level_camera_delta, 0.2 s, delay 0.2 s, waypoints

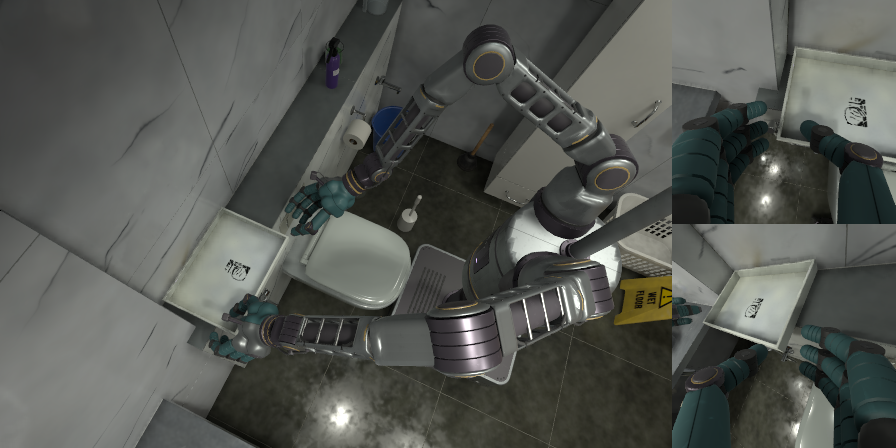R -62 1306 564, -73 62 -29, -1 41 91, 56, tips 0 -43 232, 37 41 235, 0 41 235, -37 41 235. L -254 1284 197, -62 77 16, 24 0 97, 55, tips 0 43 232, 37 -40 234, 0 -40 234, -37 -40 234. Camera 2305, 5 92 39, 100 -5 0

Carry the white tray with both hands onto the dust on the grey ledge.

R498503499500500501493t500505500i500494500m500494500r500494500 L498504501500500500494t500495500i500504500m500504500r500504500
